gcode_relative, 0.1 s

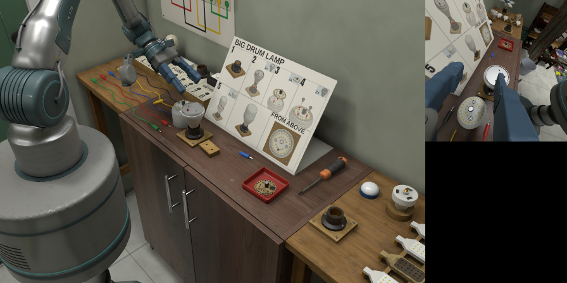R 511 -79 167, -22 -78 -58, -96 27 1, 62. Base. Camera -466 -731 863, 69 39 -62, 47 -88 -4

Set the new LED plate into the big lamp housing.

G91 G1 X3.5 Y8.1 Z-10.4 A0.1 B0.0 C0.9 S61.6
